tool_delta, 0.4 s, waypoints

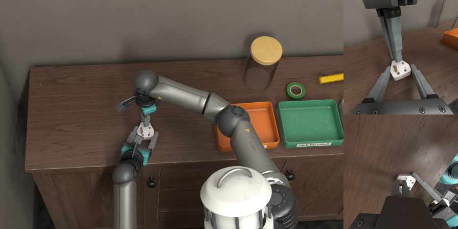R -19 1586 856, 0 100 0, 40 0 -92, 7. L -17 1615 830, 24 47 85, 96 0 -27, 55. Camera 1631, 4 87 49, 100 -4 0

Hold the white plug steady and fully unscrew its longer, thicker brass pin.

R500500498500500396493 L499500500500500500490
